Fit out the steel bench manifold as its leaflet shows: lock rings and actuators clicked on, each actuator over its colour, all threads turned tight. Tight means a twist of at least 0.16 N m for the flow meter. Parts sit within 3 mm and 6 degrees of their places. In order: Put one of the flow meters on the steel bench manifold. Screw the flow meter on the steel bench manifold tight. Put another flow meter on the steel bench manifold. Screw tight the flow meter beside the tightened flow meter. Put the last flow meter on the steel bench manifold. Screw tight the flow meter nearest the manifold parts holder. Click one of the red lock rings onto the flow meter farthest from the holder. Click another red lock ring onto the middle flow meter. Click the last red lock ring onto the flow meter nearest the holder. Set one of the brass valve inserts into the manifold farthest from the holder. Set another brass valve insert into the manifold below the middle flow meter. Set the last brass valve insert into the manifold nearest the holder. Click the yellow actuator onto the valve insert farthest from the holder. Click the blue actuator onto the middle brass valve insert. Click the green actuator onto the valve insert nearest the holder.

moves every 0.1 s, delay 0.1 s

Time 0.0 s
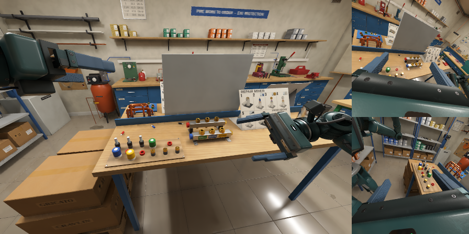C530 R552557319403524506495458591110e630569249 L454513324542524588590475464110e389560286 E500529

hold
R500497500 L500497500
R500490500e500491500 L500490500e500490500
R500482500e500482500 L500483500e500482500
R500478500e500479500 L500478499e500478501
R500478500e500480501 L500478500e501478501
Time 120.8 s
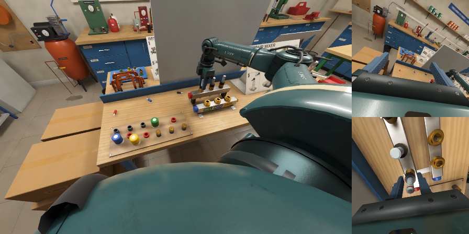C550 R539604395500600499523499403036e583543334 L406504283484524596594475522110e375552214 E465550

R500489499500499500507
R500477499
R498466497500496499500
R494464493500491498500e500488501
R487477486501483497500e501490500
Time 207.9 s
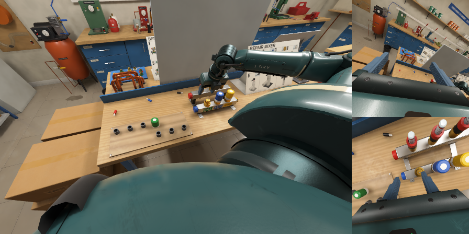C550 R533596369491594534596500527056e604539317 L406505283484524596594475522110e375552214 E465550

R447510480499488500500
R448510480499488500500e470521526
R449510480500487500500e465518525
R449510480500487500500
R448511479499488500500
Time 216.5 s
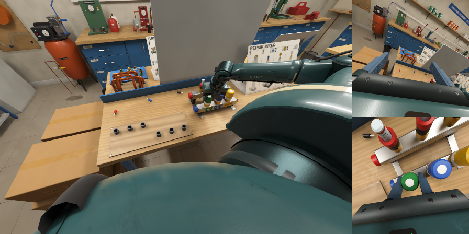C550 R546610375497594534600500510043e606537314 L406504283484524596594475522110e375552214 E465550

R500500499
hold
R501496499499500500500
R500486499
R500474500
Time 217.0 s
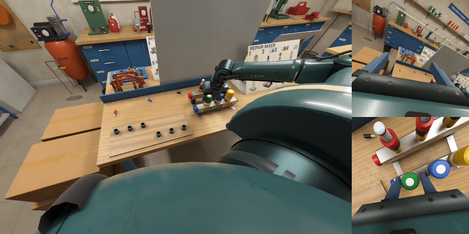C550 R546607375497594533600500510049e607537314 L406505283484524596594475522110e375552214 E465550

R500464500
R500458499500500500540
R500456497500500500540
R500458495500500500540
R500462492500500500540
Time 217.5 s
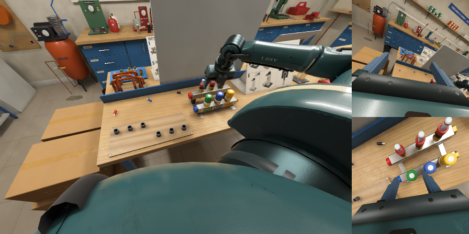C550 R546585374496594533600500510071e609534311 L406505283484524596594475522110e375552214 E465550

R500469488500500500539
R500478485e503500496
R500485486
R500490490
R500495493
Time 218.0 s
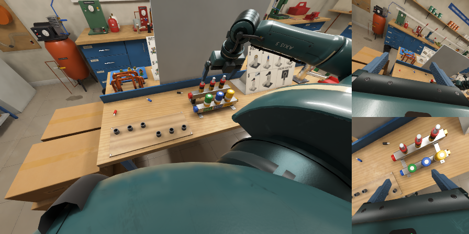C550 R546573367496594533599500510110e610533308 L406505283484524596594475522110e375552214 E465550

hold
R499499500
hold
R500500500
hold
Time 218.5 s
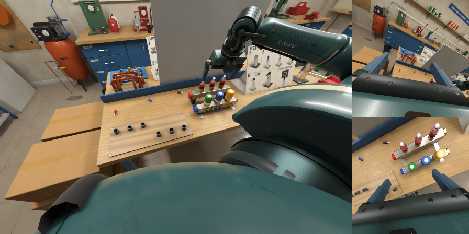C550 R545572366496594533600500510110e610533308 L406505283484524596594475522110e375552214 E465550

hold
hold
hold
hold
hold
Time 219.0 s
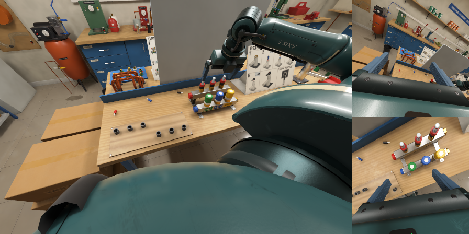C550 R545572366496594533600500510110e610532308 L406505283484524596594475522110e375552214 E465550

hold
hold
hold
hold
hold
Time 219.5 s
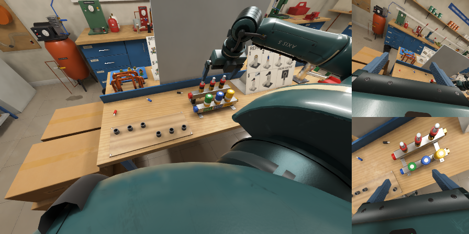C550 R545572366496594533600500510110e610532308 L406505283484524596594475522110e375552214 E465550

done
